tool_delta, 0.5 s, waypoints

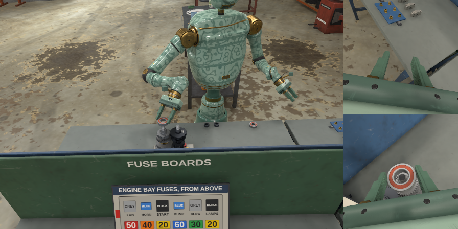R -81 760 974, -45 59 -67, -82 2 57, 57. L 737 891 1314, 61 57 -55, -66 -2 -75, 45. Base. Camera 1018, -3 60 80, 100 5 0

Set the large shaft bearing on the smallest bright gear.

R495498513500500500490 L500500500 B500500500
